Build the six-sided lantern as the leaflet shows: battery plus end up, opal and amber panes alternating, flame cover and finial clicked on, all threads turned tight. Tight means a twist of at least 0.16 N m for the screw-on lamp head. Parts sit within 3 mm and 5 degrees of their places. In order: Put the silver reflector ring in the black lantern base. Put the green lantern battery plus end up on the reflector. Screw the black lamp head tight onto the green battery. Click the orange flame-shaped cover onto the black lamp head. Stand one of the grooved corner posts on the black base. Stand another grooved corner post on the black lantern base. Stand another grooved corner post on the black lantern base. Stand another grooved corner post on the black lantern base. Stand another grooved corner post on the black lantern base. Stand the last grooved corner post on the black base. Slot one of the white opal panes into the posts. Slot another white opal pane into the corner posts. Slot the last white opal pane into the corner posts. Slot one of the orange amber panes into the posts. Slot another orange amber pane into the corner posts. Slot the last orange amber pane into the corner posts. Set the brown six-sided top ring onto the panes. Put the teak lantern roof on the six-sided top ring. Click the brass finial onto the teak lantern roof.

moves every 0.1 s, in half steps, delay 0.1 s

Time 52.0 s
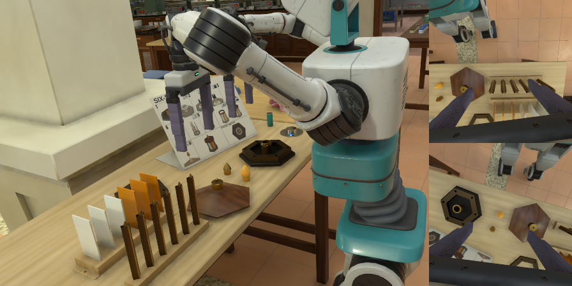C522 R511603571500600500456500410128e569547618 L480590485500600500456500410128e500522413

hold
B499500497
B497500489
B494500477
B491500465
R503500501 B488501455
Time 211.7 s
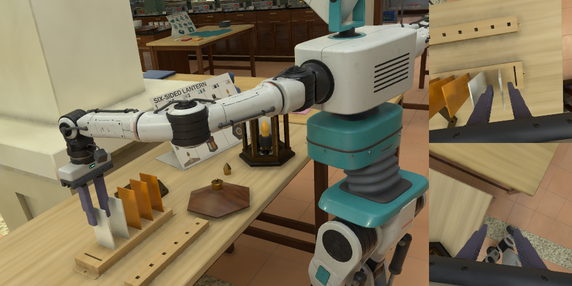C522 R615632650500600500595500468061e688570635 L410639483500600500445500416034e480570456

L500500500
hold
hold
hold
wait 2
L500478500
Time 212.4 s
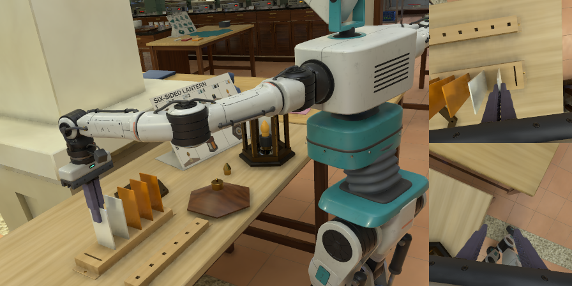C522 R615632650500600500595500468061e688570635 L410639483500600500445500416003e480570456

L502454499
L506440495
L517440490500502500500
L551450476500506500500
L584462467500510500500
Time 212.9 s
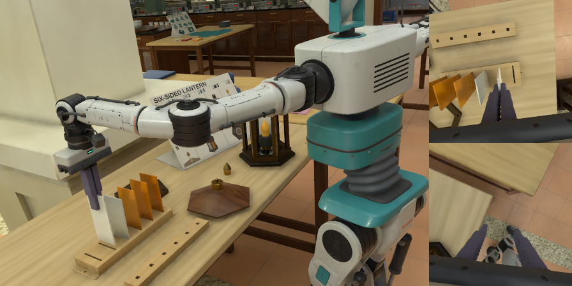C522 R615632650500600500595500468061e688570635 L411628482500600500445500417003e481569454

L611474477499516498500
L622484500501524497500e572516437
L617490538500530496500e552520460
L608490569500534496500
L593490593500536496500
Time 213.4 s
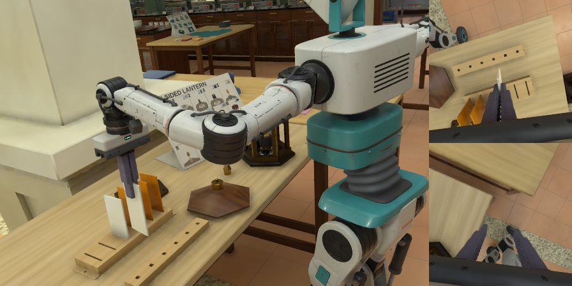C522 R615632650500600500595500468061e688570635 L442620482499600499428499430003e499573437

L579490606501536497500
L571490617501536497500
L564488622501536497500
L560486622501536497500
L558484623503538496500
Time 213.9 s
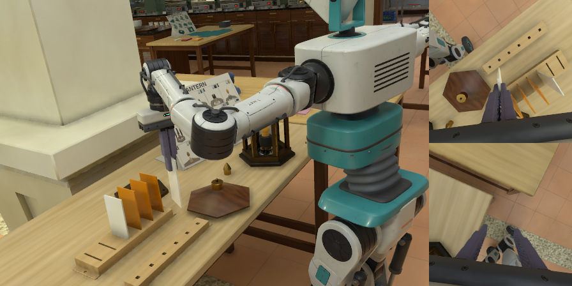C522 R615632650501600500595500468061e688570635 L462617512499600499409498458003e487569447

L558482623503538496500
L556480624501536497500
L558478623502536499500e441472614
L561474619502536499500
L564468613502536499500
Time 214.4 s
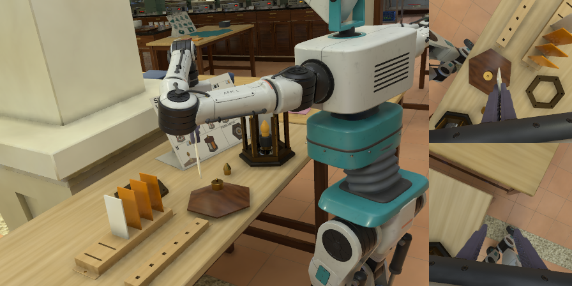C522 R615632650501600500595499468061e688570635 L477612544499600499400499491003e470563476

L571462608502536499500
L576454599502536499500e491458621
L584448589502536499500
L592444578502536499500e516442605
L597442569502536499500e528436597
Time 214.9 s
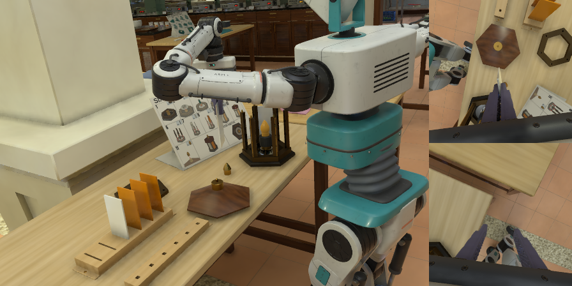C522 R615632650501600500595499468061e688570635 L498600571500600499403500525003e469551509

L600442566502536499500e540436594
L602448567502534499500e550436592
L601462574500532500500e559446596
L599478579500530500500e565466600
L599496579501524497500e567484595
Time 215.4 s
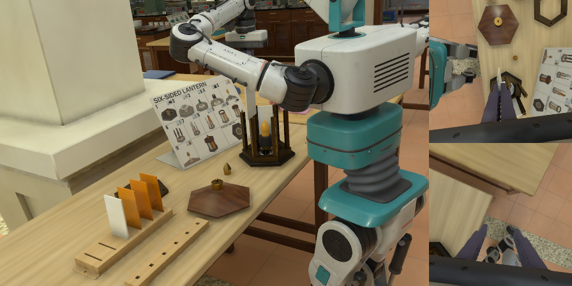C522 R615632650501600500595500468061e688570635 L525586590499600499416500555003e484536536

L593510571504516498500
L573516547502508499500
L550516525502502499500
L524512513
L509506505
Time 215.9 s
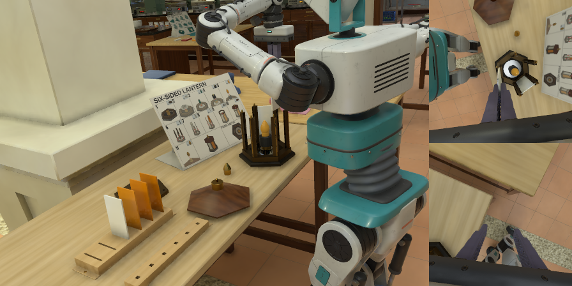C522 R615632650500600500595500468061e688570635 L545589604499600499423500563003e495535550

hold
hold
hold
L500502500
L500506500
L500510500
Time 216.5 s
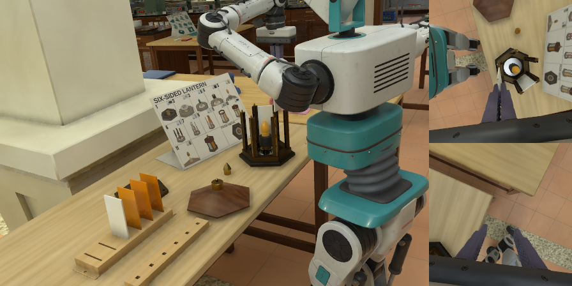C522 R615632650500600500595500468061e688570635 L546590604500600500422500563003e495536551

L500512500
L500512500
L500510500
L500510500
L501510502
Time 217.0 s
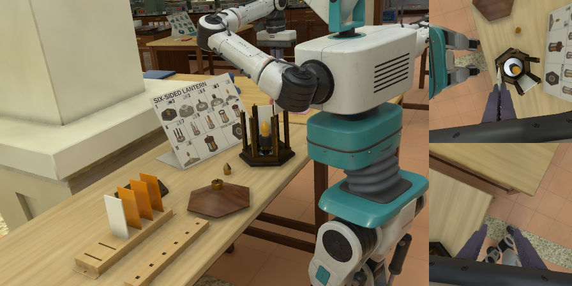C522 R615632650500600500595500468061e688570635 L546593604500600500423500563003e495537551

L499510503
L500510500
L499508498
L500506500
hold
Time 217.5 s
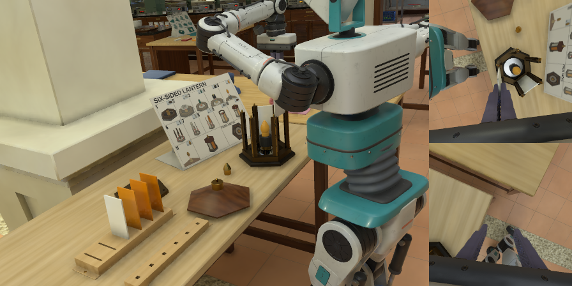C522 R615632650500600500595500468061e688570635 L546596604500600500422500563003e494538551

hold
hold
L500520500
L500544500e491514500
L500568500e487524501
L500584500e485538505
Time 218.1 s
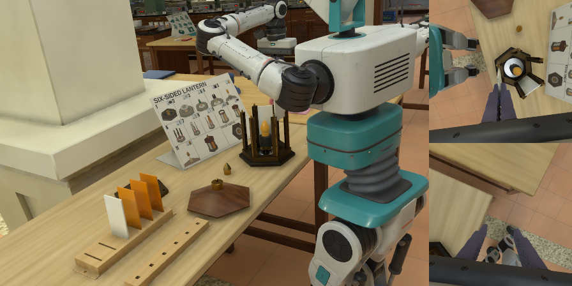C522 R615632650500600500595500468061e688570635 L546602604500600500422500563003e493542552

L499594498e486544507
L500592500e487542506
L500578500e493538508
L500562500e493530503
L500546500
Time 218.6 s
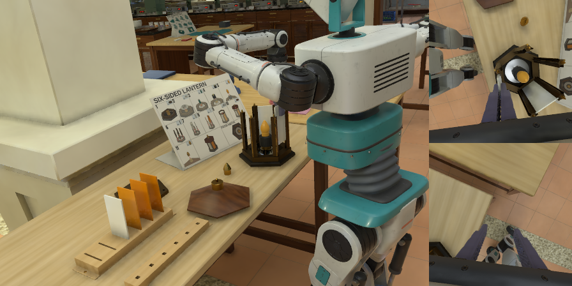C522 R615632650500600500595500468061e688570635 L546626604500600499423500563003e491552554

L500530500
L500514500
hold
hold
L500500500500500500515
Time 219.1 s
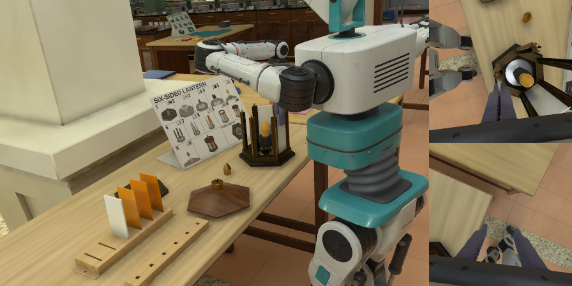C522 R615632650500600500595500468061e688570635 L546631604500600500422500563003e491554555

hold
hold
hold
hold
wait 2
L500478500
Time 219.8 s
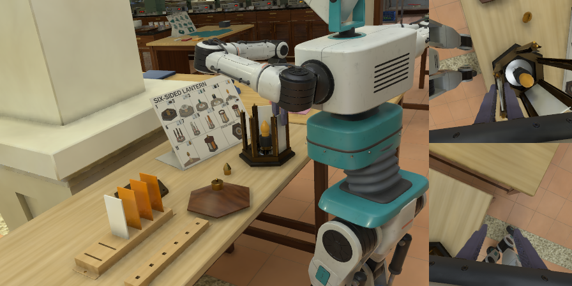C522 R615632650500600500595500468061e688570635 L546631604500600500422500563018e491554555

L500454500
L497434499
L490426494500500500516
L470430474500496500500e477462460
L446444450500490500500e459468437
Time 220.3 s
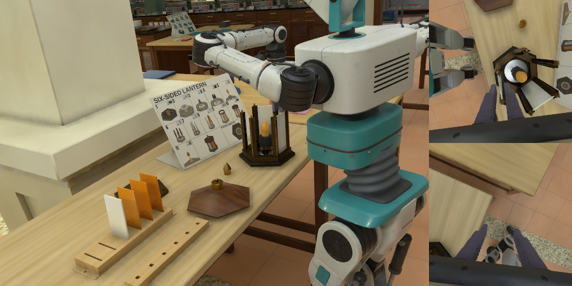C522 R615632650500600500595500468061e688570635 L543615602500600500422500562018e489547550

L423462430500480500500e442484415
L409476419499472498500e438494397
L403486415497464499500
L402496414498460501500
L402504414498458501500
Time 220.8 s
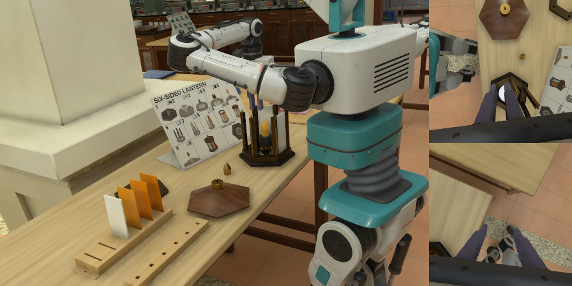C522 R615632650500600500595500468061e688570635 L519608581500600501408500538031e473546521

L402508414498458501500e471520372
L401512412498460501500
L402516414498460501500
L402518414496458500500
L401520412496458500500
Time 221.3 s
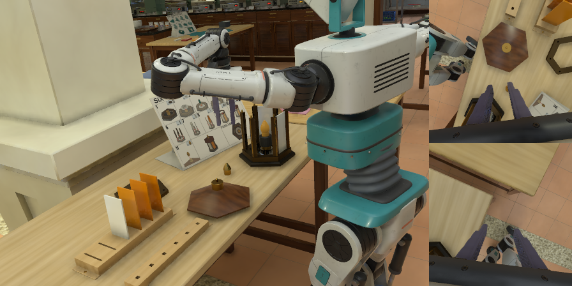C522 R615632650500600500595500468061e688570635 L492611558501600501400501501034e469555487

L399516413498458501500
L402512414499458503500
L400510414499458503500
L397506414496458502500
L397504414496458502500
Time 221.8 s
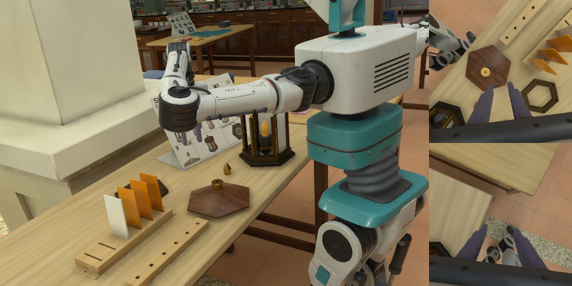C522 R615632650500600500595500468061e688570635 L466614534501600501407501462034e476565462

L400504414498458501500
L399504413498460501500
L397504414498460501500
L396508414496458502500
L396512416497460504500
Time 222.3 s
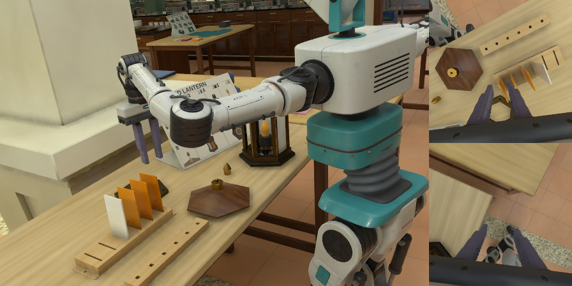C522 R615632650500600500595500468061e688570635 L439615511501600501428501430034e481568454

L399522417499466503500
L405534421499472503500
L427548439497482504500
L453560460497492504500
L475570481
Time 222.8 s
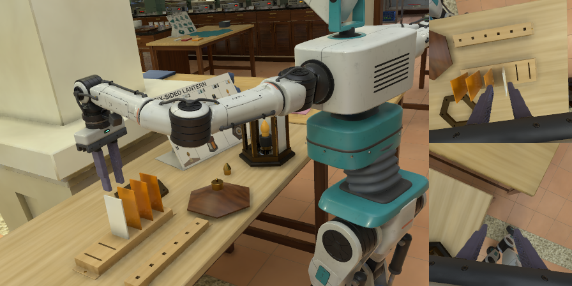C522 R615632650500600500595500468061e688570635 L418625494501600501445501417034e481569455

L490576494
L497562499
L498542501
L500520500
hold
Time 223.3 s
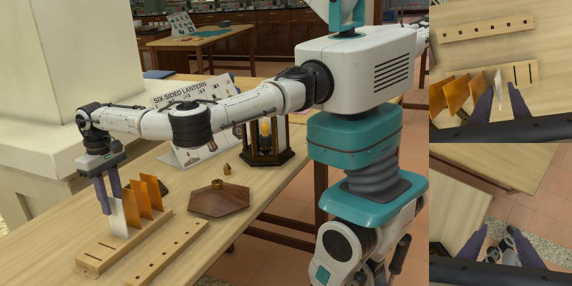C522 R615632650500600500595500468061e688570635 L417639493500600500445500417034e481570454

hold
hold
L498500501500498500466
hold
L500500500
hold
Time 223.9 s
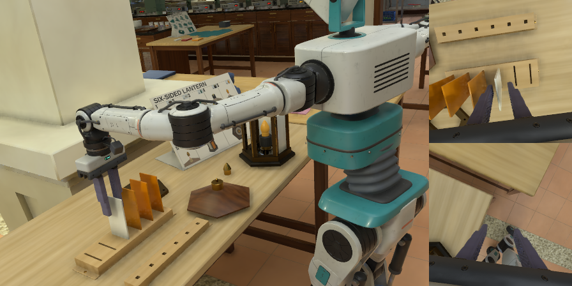C522 R615632650500600500595500468061e688570635 L416639493500600500446500416034e481570454

hold
hold
hold
hold
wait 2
L500480500
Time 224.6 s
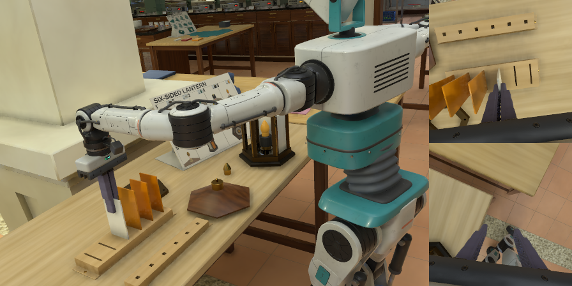C522 R615632650500600500595500468061e688570635 L417639493500600500445500416003e481570454

L500456500
L495438503
L485430509500502500500
L462430531499504498500
L443432553497504499500
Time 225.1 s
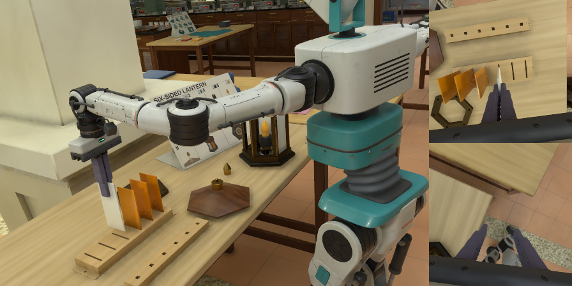C522 R615632650500600500595500468061e688570635 L412623496500600501444501417003e477568460

L439440577498508501500
L453448593499512503500
L484456603499512503500
L515464606499512503500e490476553
L544470603501514502500
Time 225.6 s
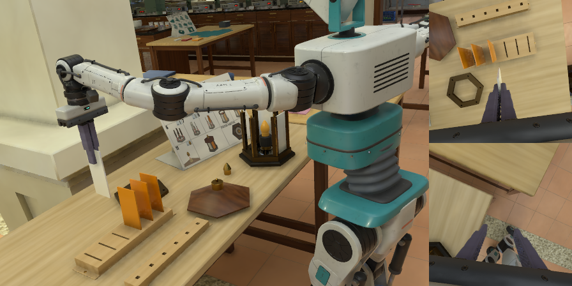C522 R615632650501600500595500468061e688570635 L405610521500600500437500423003e468561484

L567472599502516499500
L582476594501516497500
L589480591501514497500
L593482584502514499500
L597484583501514497500e497490521
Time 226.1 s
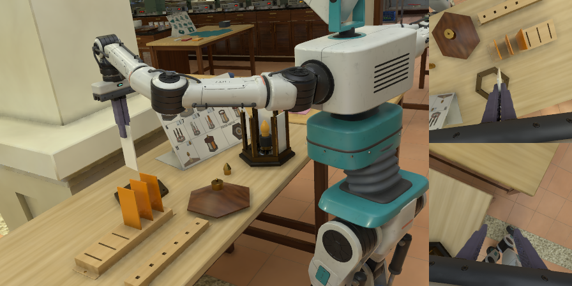C522 R615632650500600500595500468061e688570635 L427603546499600500426499432003e468560487

L599486579501514497500e498484528
L601484578501514497500
L603484578501516497500
L603484578501516497500
L602484576499514498500e503472554
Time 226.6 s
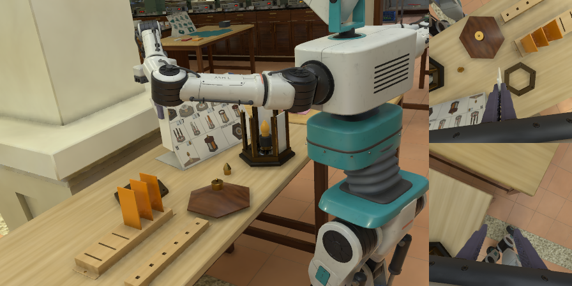C522 R615632650500600500595500468061e688570635 L454599567499600500418500443003e467557497

L601484574500514500500e507464557
L603480573502514499500e510470564
L603480573501514497500e515472568
L603478573501514497500e523460573
L603478573502514499500e529458575
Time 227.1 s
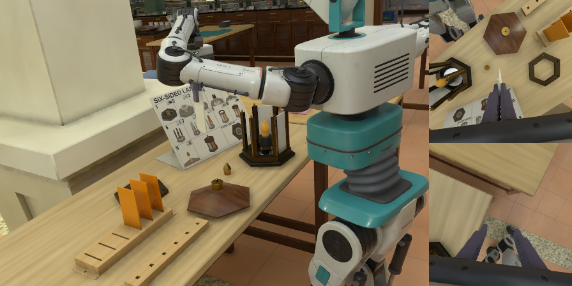C522 R615632650501600500595499468061e688570635 L482594587500600500411500455003e471547516

L602478571502514499500e533470579
L601480569502514499500e539476583
L598486567500510500500e545480581
L593490560500506500500e548480573
L572496546
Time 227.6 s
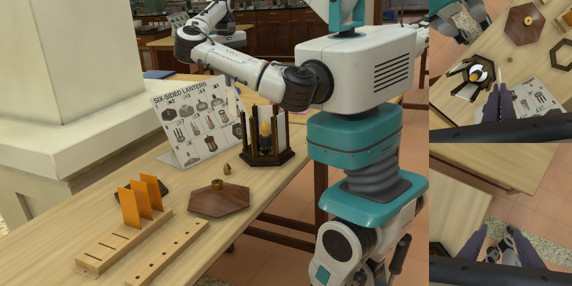C522 R615632650501600500595499468061e688570635 L509589605499600499407499464003e483540538

L546500527502502499500
L522502514
L507500506
L503500501
hold
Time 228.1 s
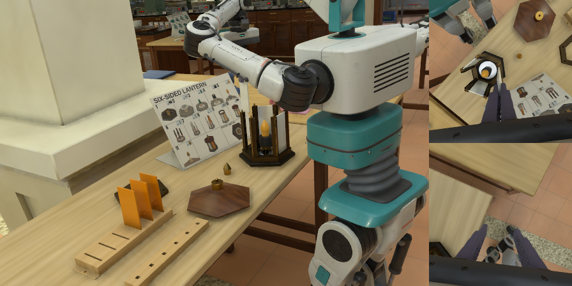C522 R615632650500600500595500468061e688570635 L516589609500600500406500465003e486539543

L500500500
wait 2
L500504500
L500510500
L500512500
L500510500
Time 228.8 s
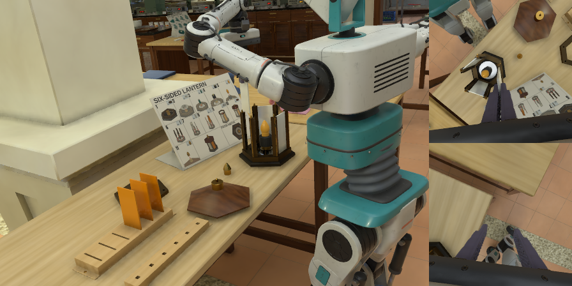C522 R615632650500600500595500468061e688570635 L516590609500600500406500465003e486540543

L500510500
L500510500
L500510500
L500510500
L500510500
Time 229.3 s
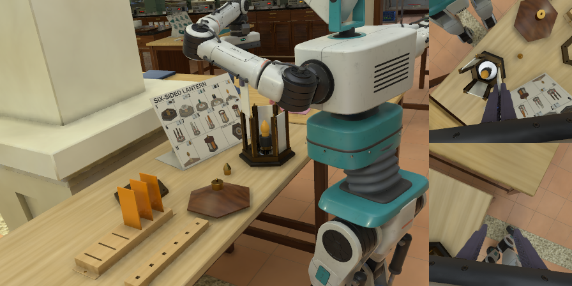C522 R615632650500600500595500468061e688570635 L516594609500600500406500465003e485541543

L500510500
L500508500
L500504500
hold
hold
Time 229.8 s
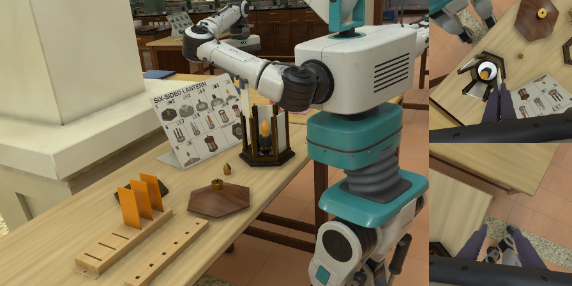C522 R615632650500600500595500468061e688570635 L516596609500600500406500465003e485542543

L500520500
L500544500
L498570501
L500586500e486536498
L500594500e486540498
